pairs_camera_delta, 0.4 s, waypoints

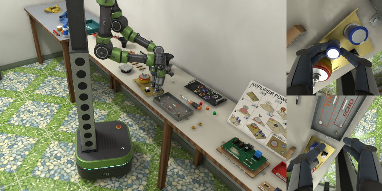R 117 -64 1780, -5 81 58, -39 52 -76, 45, tips 0 -32 145, 12 31 146, -12 31 147. L 77 -93 1960, -5 81 59, -32 54 -78, 24, tips 0 20 143, 12 -21 145, -12 -21 145. Base. Camera 1101, 4 -81 -58

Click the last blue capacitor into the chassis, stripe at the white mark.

R: position x=+0 y=+0 z=+0 grip=-1 thumb thumb_x=+0 thumb_y=+0 thumb_z=+0 index index_x=+0 index_y=+0 index_z=+0 middle middle_x=+0 middle_y=+0 middle_z=+0 | L: position x=+0 y=-2 z=-1 rotation rx=-0.4 ry=-0.1 rz=+0.2 grip=-15 thumb thumb_x=+0 thumb_y=-22 thumb_z=-10 index index_x=+0 index_y=+18 index_z=-6 middle middle_x=+0 middle_y=+18 middle_z=-6 | base forward=+0 left=+0 turn_left=+0.0
